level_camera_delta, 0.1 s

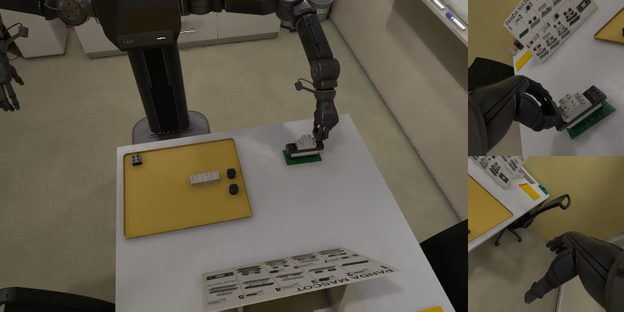R -595 651 670, 0 100 0, 20 0 -98, 81, tips 13 -10 103, 18 89 104, 3 90 105, -11 90 102, -24 88 86. L 285 830 689, 0 100 0, -16 0 99, 26, tips 13 -19 104, 20 -58 106, 5 -58 106, -8 -34 48, -18 -34 44. Base. Camera 1709, 1 81 58, 100 -1 0

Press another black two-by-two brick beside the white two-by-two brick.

R500500500t500500500i500500500r500500500 L499502499500500500485t502481495i499509498m500510497r500500500l500500500 B500500500
